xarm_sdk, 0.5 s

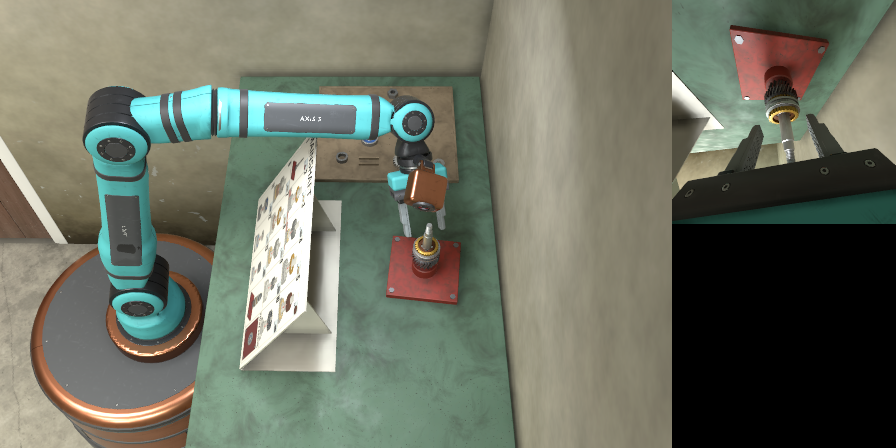R 752 -53 138, 17 -59 -79, 96 27 0, 61. Base. Camera 653 -892 1399, -5 55 -83, 100 4 -4
arm.set_servo_cartesian([752.2, -52.8, 137.5, 179.9, 37.6, 105.7])
arm.set_gripper_position(469)
base.move(0.0, 0.0, 0.0)

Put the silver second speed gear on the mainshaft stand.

arm.set_servo_cartesian([739.1, 33.7, 146.4, 180.0, 37.4, 124.4])
base.move(-0.1, 0.0, 0.0)
